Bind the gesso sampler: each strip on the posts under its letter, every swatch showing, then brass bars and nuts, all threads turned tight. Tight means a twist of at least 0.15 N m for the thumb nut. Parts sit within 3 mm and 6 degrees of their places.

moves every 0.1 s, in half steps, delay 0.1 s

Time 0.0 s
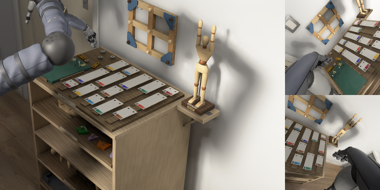C532 R446691642500600500592500539096t515488623i521606624m504606625r487607622l472604602e445652554 L400701719500600500408500461096t515512623i521394624m504394625r487393622l472396602e312697721

hold
B504500498
B514500493
B528500487
B541499481
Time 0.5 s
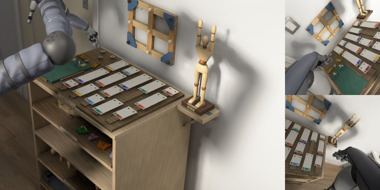C532 R451690642501600500593499537096t515488623i521606624m504606625r487607622l472604602e450652555 L407700720501600500407501463096t515512623i521394624m504394625r487393622l472396602e320697723

B551499476
R510504499 B557499473
L504500499 B560498472
B559498471
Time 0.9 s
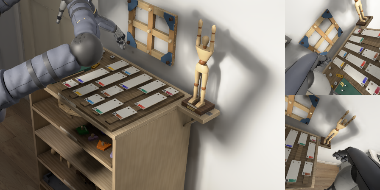C532 R480691641500600500596500529096t515488623i521606624m504606625r487607622l472604602e470652554 L442701723500600500404500470096t515512623i521394624m504394625r487393622l472396602e354698733

B555499475
B548499479
B539499482
R492496500 L491496498 B526499488
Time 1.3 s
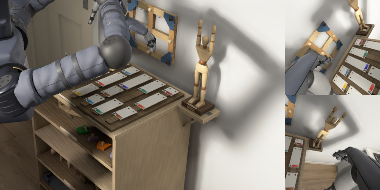C532 R504692638500600500597500523096t515488623i521606624m504606625r487607622l472604602e488652552 L472701722500600500403500477096t515512623i521394624m504394625r487393622l472396602e385698738

L491496498 B512500496
hold
hold
hold
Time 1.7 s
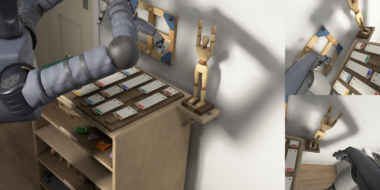C532 R506691638500600500598500522096t515488623i521606624m504606625r487607622l472604602e490652552 L474701722500600500403500478096t515512623i521394624m504394625r487393622l472396602e388697739

hold
hold
hold
hold
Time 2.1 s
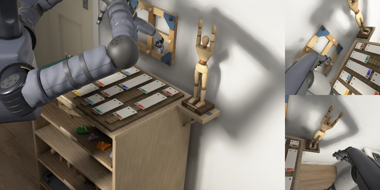C532 R507691638500600500598500522096t515488623i521606624m504606625r487607622l472604602e490652552 L475701722500600500402500478096t515512623i521394624m504394625r487393622l472396602e388697739

hold
hold
hold
hold
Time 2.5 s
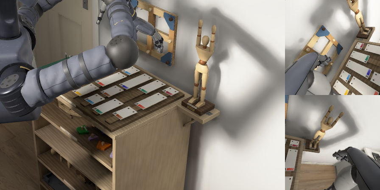C532 R507691638500600500598500522096t515488623i521606624m504606625r487607622l472604602e490652552 L475701722500600500402500478096t515512623i521394624m504394625r487393622l472396602e388697739

Li501500500m501500500r500516501l500505502
Li502500500r500543492l502529507
Li502500500m502500500r502561465l506557491
Lr503546448l507557463
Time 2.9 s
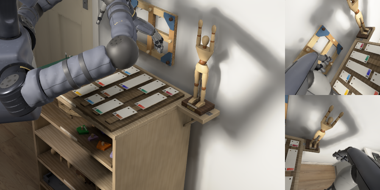C532 R507691638500600500598500522096t515488623i521606624m504606625r487607622l472604602e490652552 L475701722500600500402500478096t515512623i523395624m505394625r488440610l474430608e388697739

Ll504531455
Ll500507469
Ll500500490
R499500498 Lt500498501i500504501m500502500r500499496l501499495
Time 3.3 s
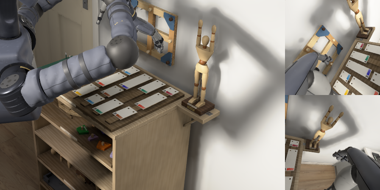C532 R507691638500600500598500522096t515488623i521606624m504606625r487607622l472604602e490652552 L475701722500600500402500478096t515512623i523394624m506394625r490461570l478462562e388697739

R497504484500498500500 Lt500489501i500514501m500511500
R493508462500496500500 Lt500489501i500514501m500512500
R490512436500494500500 Lt500487500i501511500m500512500
R487516414500494500500 Lt500488500i501504500m500512500
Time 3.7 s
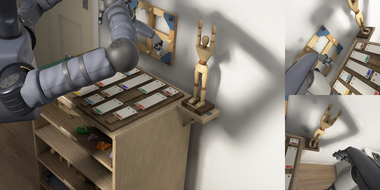C532 R505693630500600500597500524096t515488623i521606624m504606625r487607622l472604602e491654544 L475701723500600500402500478077t515500624i523410626m506406625r490460567l479461559e388697739

R486520402500492500500 L499500498t500494500i500504500m500505500
R483520399500492500500 Lt500495500i500504500m500505500
R483522399499492502500 L498500501t500491500r500500499
R483522401499490502500 Lt500498500i500501500m500502500
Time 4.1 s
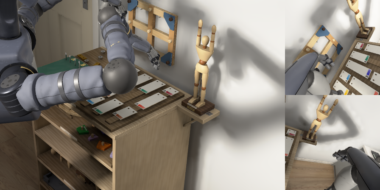C532 R501698606500600500595500531096t515488623i521606624m504606625r487607622l472604602e488659521 L475701723500600500402500478059t515488624i524415626m506415625r490460566l479461559e388697739

R483520401498490501500 Li500501500
R483520399500490500500
R485522398500490500500
R485520400498488501500 L498500501
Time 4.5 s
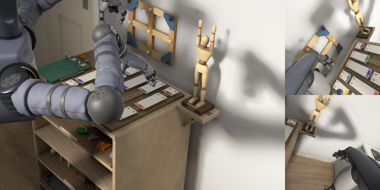C532 R498702584501600500592499538096t515488623i521606624m504606625r487607622l472604602e478668497 L475701722500600500402500478061t515490624i524415626m506415625r490460566l479461559e388697739

R483520401498488501500
R483520401501490502500
R485520400500490500500 L500500500
R485522400498490501500
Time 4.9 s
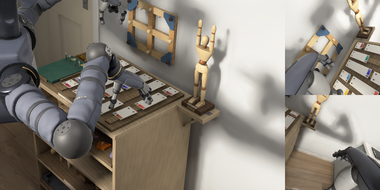C532 R495706565500600500589499545096t515488623i521606624m504606625r487607622l472604602e456679476 L475701723500600500402500478061t515491624i524415626m506415625r490460566l479461559e387697739

R483520401498492501500
R483520401500492500500
R485520400500492500500 L498502501
R486520402500494500500e383540484
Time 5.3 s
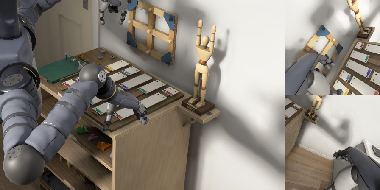C532 R491711543500600500586500551096t515488623i521606624m504606625r487607622l472604602e428687466 L475701723500600500402500478061t515491624i524415626m506415625r490460566l479461559e387697739

R487516420500494500500
R491512442498494501500 L501500502
R495508468
R499502490
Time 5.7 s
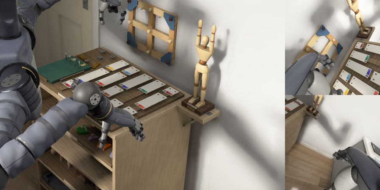C532 R489714530500600500584500554096t515488623i521606624m504606625r487607622l472604602e413692465 L474701723500600500402500478061t515491624i524415626m506415625r490460566l479461559e387696739

R500500500500500500500
hold
R500500500
hold
L498504501501506504500
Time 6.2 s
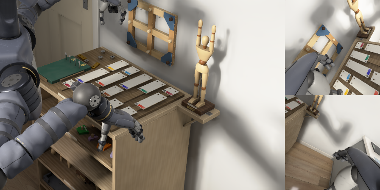C532 R489714530500600500584500554096t515488623i521606624m504606625r487607622l472604602e413692465 L474701723500600500402500478061t515491624i524415626m506415625r490460566l479461559e386696739

L495512504502512508500e500496500
L493518506503518512500e496486501
L490520509505524515500e494480502
L485524513505530517500e490480501
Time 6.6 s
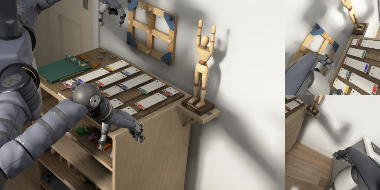C532 R489714530500600500584500554096t515488623i521606624m504606625r487607622l472604602e414693465 L473705724491600503401492491061t515491624i524415626m506415625r490460566l479461559e386694739

L482530518506536519500e488478501
L478534523504538520500e484478501
L473534529499540517500e477478500
L468536532496542516500e475478499
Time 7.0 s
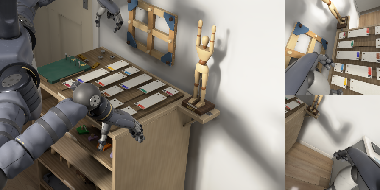C532 R489714530500600500584500554096t515488623i521606624m504606625r487607622l472604602e413692465 L466713730478597510405477523061t515491624i524415626m506415625r490460566l479461559e382689739

L463536536493542512500
L460538541492540507500
L459538543490538503500e467482495
L457536544489536497500
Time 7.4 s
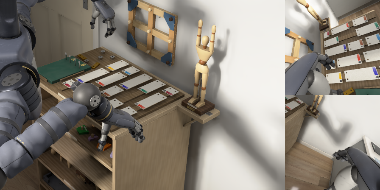C532 R489714530500600500584500554096t515488623i521606624m504606625r487607622l472604602e413693465 L459720738476597511416474548061t515491624i524415626m506415625r490460566l479461559e375684738

L458534542488532493500e465480494
L458532542486526489500e467492493
L459532539488524487500e469506494
L462534534489520484500
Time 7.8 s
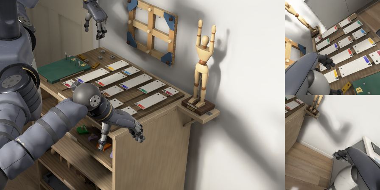C532 R489714530500600500584500554096t515488623i521606624m504606625r487607622l472604602e414693465 L450728747486599505427486566061t515491624i524415626m506415625r490460566l479461559e368682737

Re501500502 L467530530491516484500e473514493
L470528526494512487500e477518494
L477520519497508488500e482510497
L481518514497504490500e484504496
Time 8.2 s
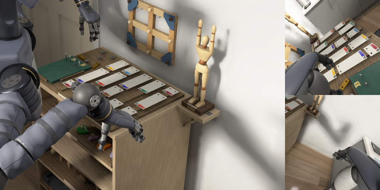C532 R489714530500600500584500554096t515488623i521606624m504606625r487607622l472604602e414693465 L444734753498600501433498574061t515491624i524415626m506415625r490460566l479461559e363685735

L490510509498504494500
L495504506499502498500
hold
L500500500
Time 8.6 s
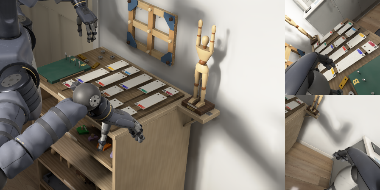C532 R489714530500600500584500554096t515488623i521606624m504606625r487607622l472604602e413693465 L443735754500600500433500575061t515491624i524415626m506415625r490460566l479461559e362685735

hold
L499500498
L504508491
L508518477
L515534458
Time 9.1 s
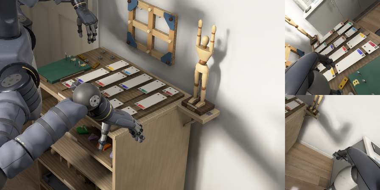C532 R489714530500600500584500554096t515488623i521606624m504606625r487607622l472604602e413693465 L444737751500600500433500575061t515491624i524415626m506415625r490460566l479461559e362685735

L522548441
L525558430
L527562428
L524566433
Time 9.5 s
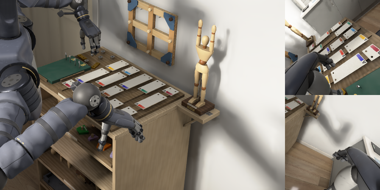C532 R489714530500600500584500554096t515488623i521606624m504606625r487607622l472604602e413693465 L449749737500600500433500574061t515491624i524415626m506415625r490460566l479461559e362685735

L520570442
L515566458
L508554477
L502534491
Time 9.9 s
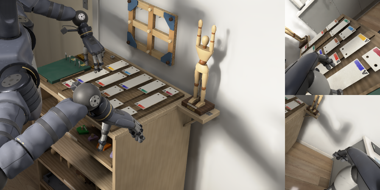C532 R489714530500600500584500554096t515488623i521606624m504606625r487607622l472604602e413693465 L452764728499600500433500575061t515491624i524415626m506415625r490460566l479461559e367686736

hold
hold
hold
hold
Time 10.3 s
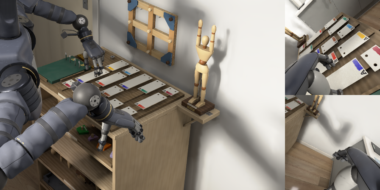C532 R489714530500600500584500554096t515488623i521606624m504606625r487607622l472604602e413693465 L452764728500600500433500575061t515491624i524415626m506415625r490460566l479461559e367686737

L501512502500498500500
L502522501
L502524501
L501520502
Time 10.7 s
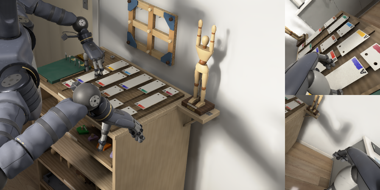C532 R489714530500600500584500554096t515488623i521606624m504606625r487607622l472604602e413693465 L452768728500600500433500574061t515491624i524415626m506415625r490460566l479461559e369686737

L500514500
L500508500
L500504500
hold
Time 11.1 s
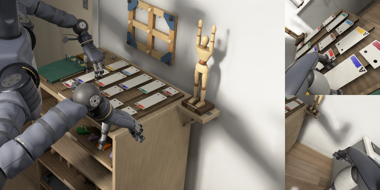C532 R489714530500600500584500554096t515488623i521606624m504606625r487607622l472604602e413693465 L453770728500600500433500574061t515491624i524415626m506415625r490460566l479461559e370687737

hold
Lt500496500i500504500m500504500
Lt500495500m500505500
Lt500495500i500505500m500505500
Lt500501500i500505500m500505500
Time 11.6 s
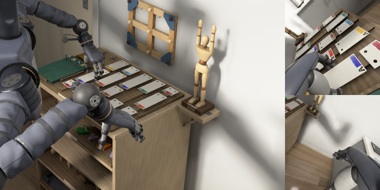C532 R489714530500600500584500554096t515488623i521606624m504606625r487607622l472604602e413693465 L453770728500600500433500574054t515488624i524419626m506419625r490460566l479461559e370687737

Lt500498500i500501500m500501500
Lt500492499i500502499m500502499r500500498l500500499
Lt500490499r500500497l500500497
Li499503499m500503499r500500497
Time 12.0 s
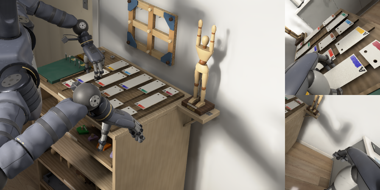C532 R489714530500600500584500554096t515488623i521606624m504606625r487607622l472604602e413693465 L453770728500600500433500574053t515487624i524419625m506419625r490460564l479461558e370687737

Li499504500m500504500r500500497l501500497
Lt501493500r500500497
Lr500500497l500499498
L500496500
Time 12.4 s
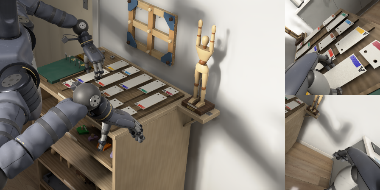C532 R489714530500600500584500554096t515488623i521606624m504606625r487607622l472604602e413693465 L453770728500600500433500574053t515487624i523420625m506420626r490460560l479460554e370687737

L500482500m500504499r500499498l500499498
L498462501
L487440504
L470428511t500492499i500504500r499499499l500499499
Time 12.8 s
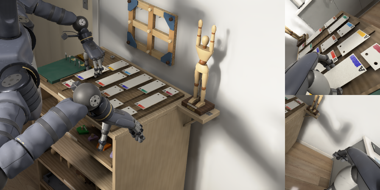C532 R489714530500600500584500554096t515488623i521606624m504606625r487607622l472604602e413693465 L451763728500600500433500574053t515487624i523420625m506420625r491459559l479459553e366685736

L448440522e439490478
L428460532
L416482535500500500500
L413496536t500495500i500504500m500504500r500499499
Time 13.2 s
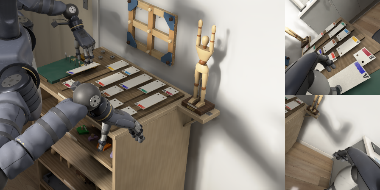C532 R489714530500600500584500554096t515488623i521606624m504606625r487607622l472604602e414693465 L437753734500600500433500574042t516480624i523423625m506423625r490458558l478458552e352682730

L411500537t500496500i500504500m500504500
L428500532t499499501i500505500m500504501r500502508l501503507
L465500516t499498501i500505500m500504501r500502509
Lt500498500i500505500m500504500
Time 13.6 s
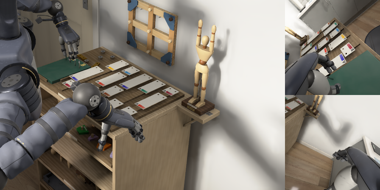C532 R488714530500600500584500554096t515488623i521606624m504606625r487607622l472604602e414693465 L423753741501600500433500574033t515477624i523430625m506429626r490460565l479461559e344680725

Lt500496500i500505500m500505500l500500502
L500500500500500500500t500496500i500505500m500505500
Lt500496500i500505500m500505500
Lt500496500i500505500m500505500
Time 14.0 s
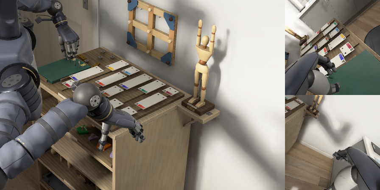C532 R489714530500600500584500554096t515488623i521606624m504606625r487607622l472604602e414693465 L423753741501600500433500574023t515473624i523435625m506434625r490460566l479461560e344680725

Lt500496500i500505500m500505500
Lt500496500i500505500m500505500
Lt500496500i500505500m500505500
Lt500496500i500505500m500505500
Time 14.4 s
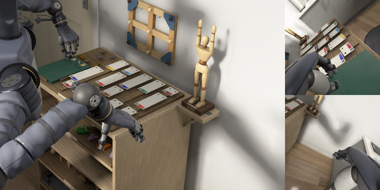C532 R489714530500600500584500554096t515488623i521606624m504606625r487607622l472604602e414693465 L423753741501600500433500574012t515468624i523442626m506441626r490460566l479461560e344680725

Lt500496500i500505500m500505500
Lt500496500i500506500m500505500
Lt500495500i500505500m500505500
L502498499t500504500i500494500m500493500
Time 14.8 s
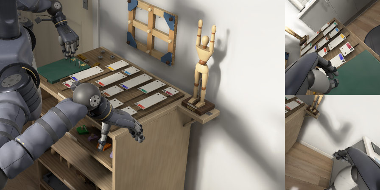C532 R489714530500600500584500554096t515488623i521606624m504606625r487607622l472604602e414693465 L423753741501600500433500574000t515463624i524448626m506447626r490460566l479461560e344680725

L511496501501500502500t500514500i500483500m500483500
L521494502502500506500t500522500i501472501m500476500
L533496505504502507500t500523500i500474500m500478500
L543498506505502509500i500484499m500485500
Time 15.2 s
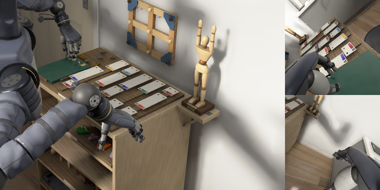C532 R489714530500600500584500554096t515488623i521606624m504606625r487607622l472604602e414693465 L427752741497600502433497574046t515483625i524422627m506423626r490460566l479461560e348681728

L556500506505502509500
L562502507505502511500
L565504508505502511500
L564506506505502511500
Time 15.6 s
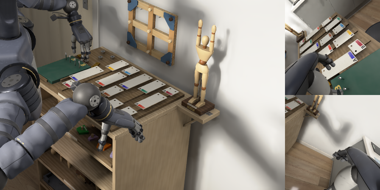C532 R489714530500600500584500554096t515488623i521606624m504606625r487607622l472604602e414693465 L439753743489599505435489575060t515491625i524415625m506416626r490460566l479461560e360683734

L562512507505502509500
L556518506505502509500
L545526505505502509500
L532530503504500507500
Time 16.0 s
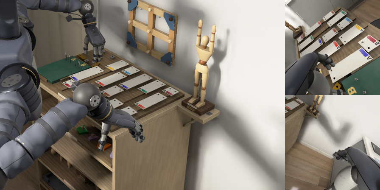C532 R489714530500600500584500554096t515488623i521606624m504606625r487607622l472604602e414693465 L452757744481598509437481575060t515491625i524415625m506416626r490460566l479461560e375687738

L517528501503500503500
L506522500502502501500
L501512502
L500504500500500500500
